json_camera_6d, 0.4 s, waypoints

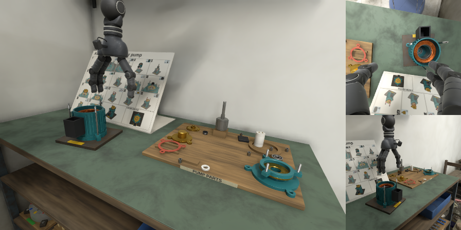R -217 -93 625, -9 97 24, -92 -17 35, 128, tips 0 -77 177, 15 74 178, -15 73 178. Base. Camera 303, 4 -95 -30
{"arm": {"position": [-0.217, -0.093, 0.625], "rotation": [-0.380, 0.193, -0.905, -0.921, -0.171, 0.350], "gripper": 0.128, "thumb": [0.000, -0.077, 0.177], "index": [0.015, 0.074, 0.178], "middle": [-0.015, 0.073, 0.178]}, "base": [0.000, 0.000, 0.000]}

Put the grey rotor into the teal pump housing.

{"arm": {"position": [-0.097, -0.104, 0.636], "rotation": [-0.381, 0.214, -0.899, -0.921, -0.167, 0.351], "gripper": 0.099, "thumb": [0.000, -0.066, 0.177], "index": [0.015, 0.055, 0.178], "middle": [-0.015, 0.053, 0.178]}, "base": [0.000, 0.000, 0.000]}
